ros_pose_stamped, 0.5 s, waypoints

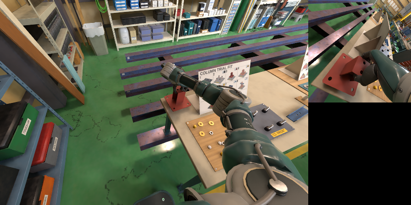R 613 -387 998, -1 0 -100, 3 -100 0, 27, tips 16 24 123, 23 71 124, 6 61 123, -10 43 56, -22 42 51. Base. Head -20 49. Camera 132 -34 1557, 61 -22 -76, -34 -94 0
pose: {position: {x: 0.6130, y: -0.3868, z: 0.9983}, orientation: {x: 1.000, y: 0.014, z: -0.003, w: 0.001}}
gripper: {position: 0.0274}
thumb: {thumb_x: 0.0164, thumb_y: 0.0237, thumb_z: 0.1227}
index: {index_x: 0.0234, index_y: 0.0713, index_z: 0.1239}
middle: {middle_x: 0.0062, middle_y: 0.0610, middle_z: 0.1233}
ring: {ring_x: -0.0104, ring_y: 0.0430, ring_z: 0.0556}
little: {little_x: -0.0219, little_y: 0.0417, little_z: 0.0507}
base: {forward: 0.0000, left: 0.0000, turn_left: 0.000}
head: {pan: -0.349, tilt: 0.859}

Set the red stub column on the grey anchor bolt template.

pose: {position: {x: 0.5912, y: -0.3606, z: 1.0147}, orientation: {x: 0.980, y: 0.199, z: -0.004, w: 0.003}}
gripper: {position: 0.0124}
thumb: {thumb_x: 0.0184, thumb_y: 0.0547, thumb_z: 0.1127}
index: {index_x: 0.0216, index_y: 0.0581, index_z: 0.1218}
middle: {middle_x: 0.0048, middle_y: 0.0470, middle_z: 0.1173}
ring: {ring_x: -0.0106, ring_y: 0.0433, ring_z: 0.0554}
little: {little_x: -0.0215, little_y: 0.0416, little_z: 0.0507}
base: {forward: -0.0001, left: -0.0001, turn_left: 0.000}
